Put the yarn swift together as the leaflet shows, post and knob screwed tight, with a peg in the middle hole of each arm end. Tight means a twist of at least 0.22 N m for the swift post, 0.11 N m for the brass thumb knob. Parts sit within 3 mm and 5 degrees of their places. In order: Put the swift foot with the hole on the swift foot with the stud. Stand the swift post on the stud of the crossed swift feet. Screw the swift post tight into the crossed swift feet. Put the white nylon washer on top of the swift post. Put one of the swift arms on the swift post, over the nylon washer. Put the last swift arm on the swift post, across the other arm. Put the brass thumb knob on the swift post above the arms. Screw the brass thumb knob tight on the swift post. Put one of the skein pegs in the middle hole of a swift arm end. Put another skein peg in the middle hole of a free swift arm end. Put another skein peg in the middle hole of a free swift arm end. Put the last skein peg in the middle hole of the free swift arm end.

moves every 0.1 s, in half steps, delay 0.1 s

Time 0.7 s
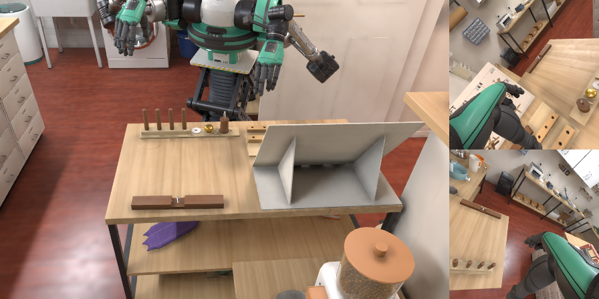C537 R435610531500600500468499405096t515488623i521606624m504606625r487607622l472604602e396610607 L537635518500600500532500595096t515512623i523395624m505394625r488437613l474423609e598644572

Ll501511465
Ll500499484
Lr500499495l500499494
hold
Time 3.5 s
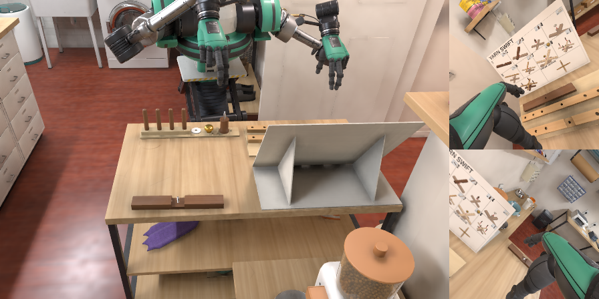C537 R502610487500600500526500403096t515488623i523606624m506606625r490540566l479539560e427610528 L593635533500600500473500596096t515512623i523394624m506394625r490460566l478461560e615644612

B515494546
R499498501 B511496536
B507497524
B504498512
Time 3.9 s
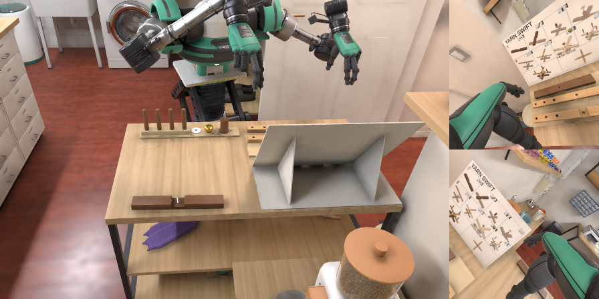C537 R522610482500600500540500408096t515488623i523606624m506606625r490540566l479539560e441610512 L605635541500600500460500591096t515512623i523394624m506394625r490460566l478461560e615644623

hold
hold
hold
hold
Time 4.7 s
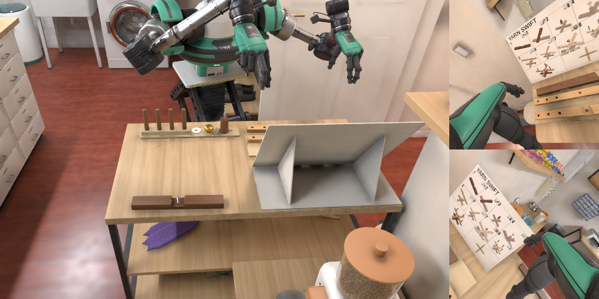C537 R525610483500600500542499409096t515488623i523606624m506606625r490540566l479539560e444610510 L607635543501600500458500591096t515512623i523394624m506394625r490460566l478461560e615644624

R527512509507502487500
R534514513510502484500e500502500
R543520516511502480500e497502500
R550522520515504476500e497506500
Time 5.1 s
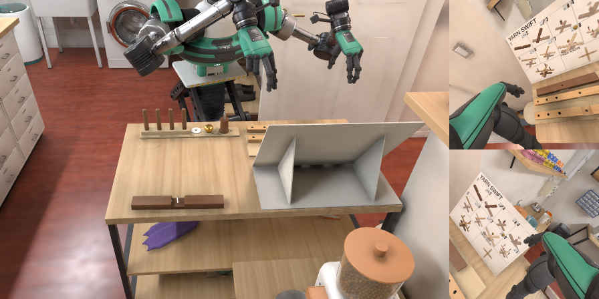C537 R531613485509599504541500409096t515488623i523606624m506606625r490540566l479539560e444611510 L607635543501600500458500591096t515512623i523394624m506394625r490460566l478461560e614643624

R554524527519504471500e501510499
R560526533525504468500e499512499
R566528538530506465500e497512500
R567528545536510463500e500510500
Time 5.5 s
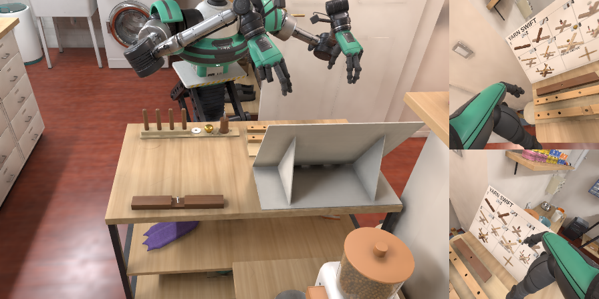C537 R546619492532592520538507408096t515488623i523606624m506606625r490540566l479539560e444613510 L607635543501600500458500591096t515512623i523394624m506394625r490460566l478461560e615644624

R566528552545512462500e497514500
R568526557552512461500e497516500
R566522558559516459500e497516500
R561520561569518460500e497518500
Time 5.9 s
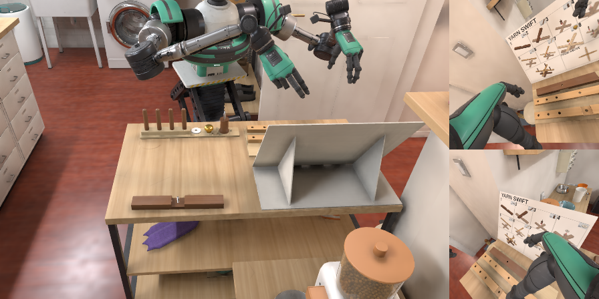C537 R560623502555572541535524410096t515488623i523606624m506606625r490540566l479539560e444615510 L607635543501600500458500591096t515512623i523394624m506394625r490460566l478461560e615644624

R555516558577520463500e497518500
R549510553584522464500e496518501
R543506547591524466500e496520501
R538502539600526468500e499520501
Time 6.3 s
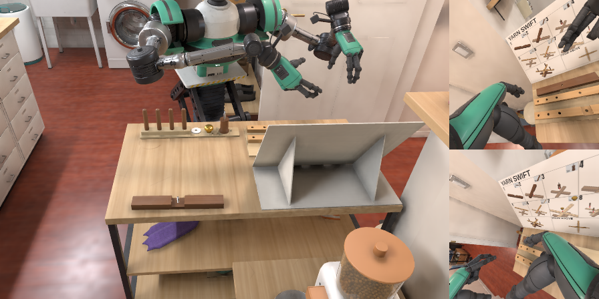C537 R574625517579517559535566433096t515488623i523606624m506606625r490540566l479539560e444619510 L607635543501600500458500591096t515512623i523394624m506394625r490460566l478461560e615643624

R530502526606526471500e499520501
R523502514607528472500e499518501
R516506498611528474500e500522503
R508512486616526475500
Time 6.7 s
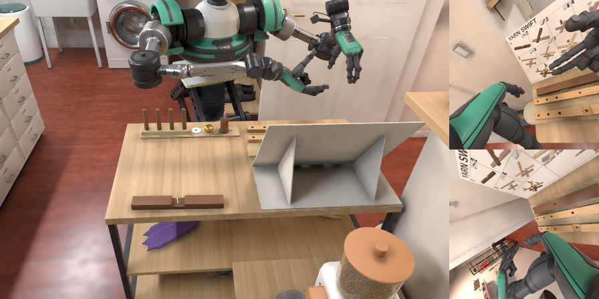C537 R581623521586466537543588481096t515488623i523606624m506606625r490540566l479539560e444622510 L607635543501600500458500591096t515512623i523394624m506394625r490460566l478461560e615644624

R500522475618528475500e503524503
R491534463618528475500e503518503
R484542456615530472500e504520504
R482532458608530465500e513524504
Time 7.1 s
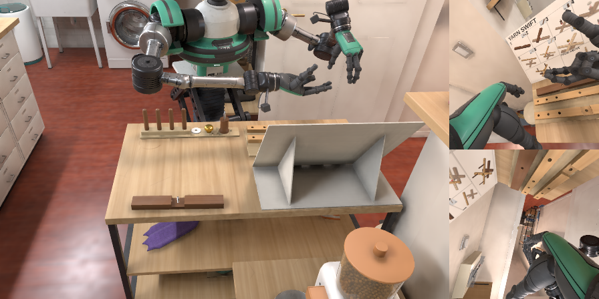C537 R581627513578443475562566544096t515488623i523606624m506606625r490540566l479539560e445627511 L607635543501600500458500591096t515512623i523394624m506394625r490460566l478461560e615644624

R491504463598528456500e528524505
R504456476585528443500e550524506
R511404486574530432500e572524511
R508386486571532429500e584526517
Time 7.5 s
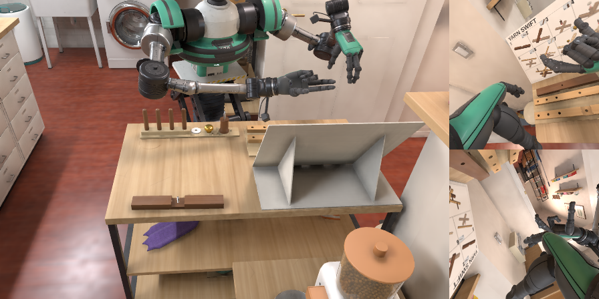C537 R578627503551461423583500555096t515488623i523606624m506606625r490540566l479539560e451632512 L607635543501600500458500591096t515512623i523394624m506394625r490460566l478461560e615643624

R498408470582534432500e584520522
R489472448594532446500e567512520
R485534438593524464500e538500512
R483570442584520476500e517494503
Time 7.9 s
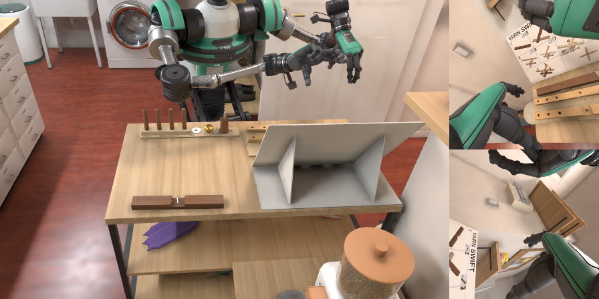C537 R577613495519502402576437513096t515488623i523606624m506606625r490540566l479539560e467636516 L607635543501600500458500591096t515512623i523394624m506394625r490460566l478461560e615644624

R482580452579520482500e508488500
R480580466573520484500e504488499
R477574481568522487500e503488497
R476572491563524489500e503490497
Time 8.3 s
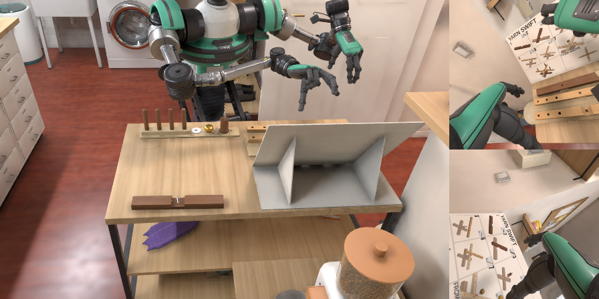C537 R572635485509562422562435456096t515488623i523606624m506606625r490540566l479539560e469634516 L607635543501600500458500591096t515512623i523394624m506394625r490460566l478461560e615644624

R476562499559524490500e504490499
R476554505555524492500e504488499
R478548512551524493500e504490499
R478540515545524496500e503492500
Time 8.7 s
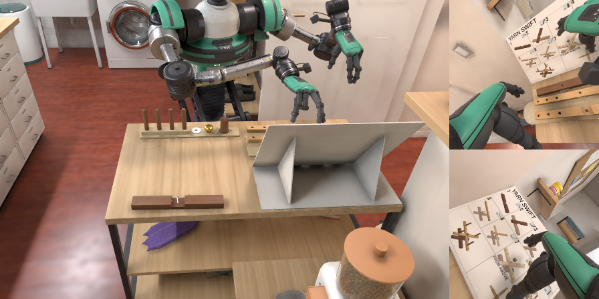C537 R567648485504587450549455425096t515488623i523606624m506606625r490540566l479539560e469632516 L607635543501600500458500591096t515512623i523394624m506394625r490460566l478461560e615644624

R479534516540522496500e501492499
R481528517535520498500e500492497
R481524517531518499500e501492499
R485516516525516500500e500492500
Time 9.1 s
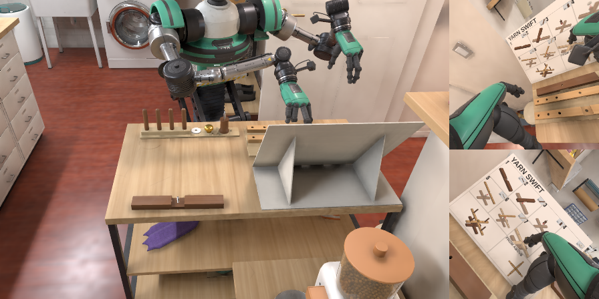C537 R562657490501598479533480408096t515488623i523606624m506606625r490540566l479539560e469631515 L607635543501600500458500591096t515512623i523394624m506394625r490460566l478461560e615644624

R488512513521514501500e500494500
R490510513517510500500e501496499
R493508510514508500500e499498499
R494506506508506500500e500498500
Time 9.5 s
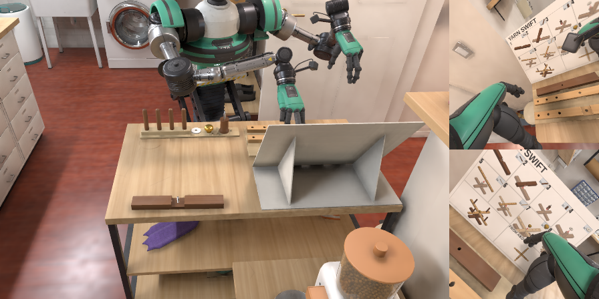C537 R560660494500600496523496403096t515488623i523606624m506606625r490540566l479539560e469629515 L607635543501600500458500591096t515512623i523394624m506394625r490460566l478461560e614644624

hold
R499500501501500501500
hold
hold
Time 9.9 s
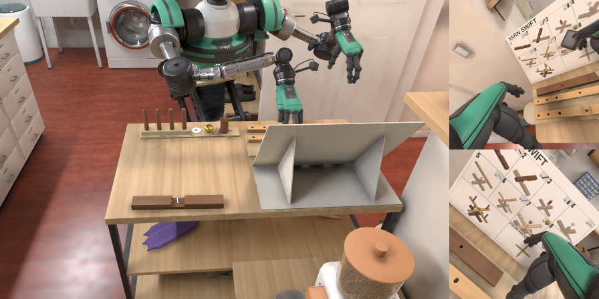C537 R559661495500600500521500402096t515488623i523606624m506606625r490540566l479539560e469629515 L607635543501600500458500591096t515512623i523394624m506394625r490460566l478461560e614643624

R516496507500504500500t500501500i500497501m500499500 L506478503e510480501
R537498513500508500500t500506501i500490501m500493500 L514458508e517458508
R560520521500510500500t500511501i500485501m500488500 L536444518e522438526
R576544528499514499500t500514501i501488500m500488500 L553438526e521426545
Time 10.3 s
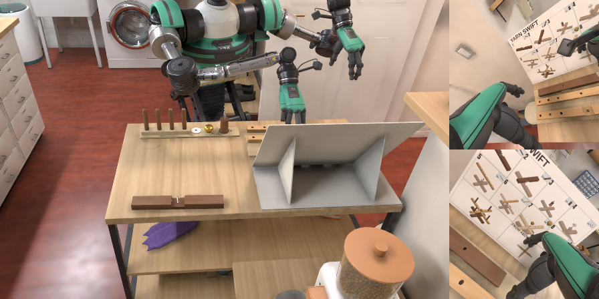C537 R563661496500600500518500402096t515490623i523601625m506604625r490540566l479539560e474629516 L608630543501600500458500591096t515512623i523394624m506394625r490460566l478461560e616639625

R581558531499516499500t500513500i501489500m500488500e583492546 L559436529e515428545
R574558530497514500500t500512500i500489500m500488500e580476549 L556440529499500501500e509450528
R547552517499510499500t500513500i500488500m500488500e553490537 L539466520
R520544505t500506500i500496500m500489500 L523492511
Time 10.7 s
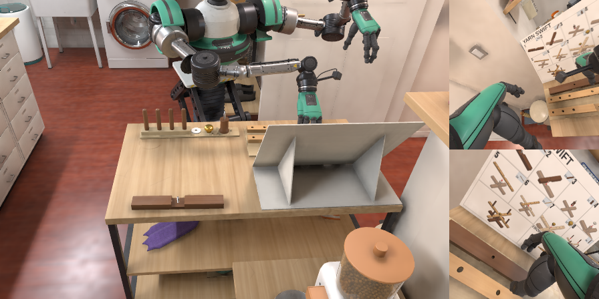C537 R579672502499600500507500400065t515506624i524585626m506588625r490540566l479539560e491627526 L620617549500600500458500591096t515512623i523394624m506394625r490460566l478461560e620625633

R503526500t500504500i500496500m500495500
R499508499t500503500m500496500 L500500500
hold
Rt500503500i500498500m500497500r500500499l500500499
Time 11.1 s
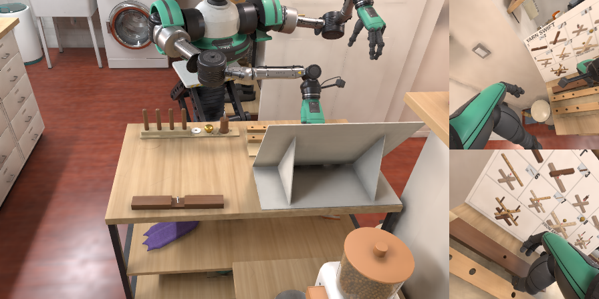C537 R582678503500600500506500400049t515514624i524578626m506578625r490540566l479539560e494628529 L622616550500600500458500591096t515512623i523394624m506394625r490460566l478461560e620624635

Rt500510499i500494499m500494499r500500497l500500498
Rt500501500i500500499m501500500r500500499l501500500
R501504501i500502500r500500501
R503512503l500500501
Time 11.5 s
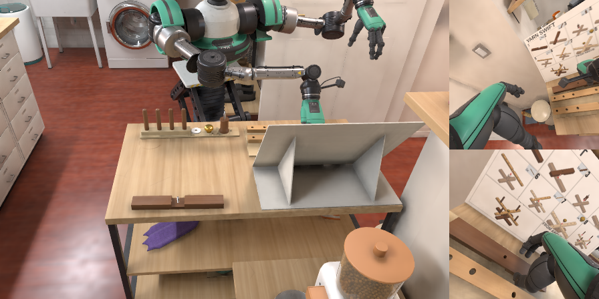C537 R582679503501600500506500400039t515520624i524574625m506574625r490540565l479539559e494628529 L623616551500600500458500591096t515512623i523394624m506394625r490460566l478461560e620624635

R504516501
R503514497
R500508494
R498506493
